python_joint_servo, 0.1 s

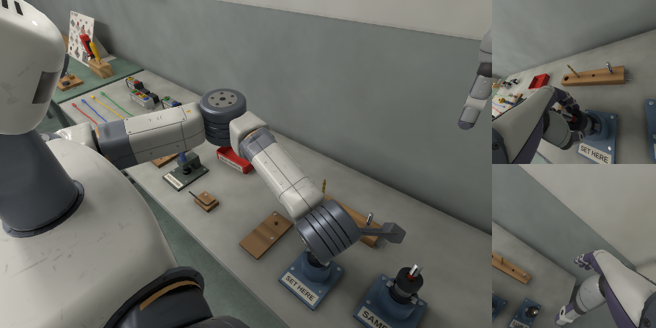R joints 131 58 -85 101 -86 98 -136, 488 -286 485, 0 0 -100, 100 0 0, 96, tips 15 -12 123, 21 106 124, 4 106 125, -13 107 122, -28 104 102. L joints 88 -17 -96 91 67 -116 143, 399 -151 131, 1 0 -100, -78 -63 0, 38, tips 15 -20 124, 24 -72 126, 6 -74 125, -10 -40 66, -22 -39 60. Torso joints 716. Camera 78 -309 674, 49 57 -66, 70 -71 -8
right.servo_j([2.290, 1.014, -1.485, 1.768, -1.503, 1.709, -2.379])
right.gripper.move(0.096)
right.move_thumb(0.015, -0.012, 0.123)
right.move_index(0.021, 0.106, 0.124)
right.move_middle(0.004, 0.106, 0.125)
right.move_ring(-0.013, 0.107, 0.122)
right.move_little(-0.028, 0.104, 0.102)
left.servo_j([1.539, -0.299, -1.669, 1.589, 1.162, -2.018, 2.504])
left.gripper.move(0.038)
left.move_thumb(0.015, -0.020, 0.124)
left.move_index(0.024, -0.072, 0.126)
left.move_middle(0.006, -0.074, 0.125)
left.move_ring(-0.010, -0.040, 0.066)
left.move_little(-0.022, -0.039, 0.060)
torso.move(0.716)

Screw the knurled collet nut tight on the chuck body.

right.servo_j([2.291, 1.017, -1.484, 1.771, -1.502, 1.709, -2.380])
left.servo_j([1.539, -0.300, -1.667, 1.589, 1.164, -2.020, 2.502])
left.gripper.move(0.036)
left.move_thumb(0.016, -0.023, 0.124)
left.move_index(0.024, -0.070, 0.125)
left.move_middle(0.007, -0.072, 0.125)
left.move_ring(-0.010, -0.040, 0.065)
left.move_little(-0.021, -0.039, 0.059)
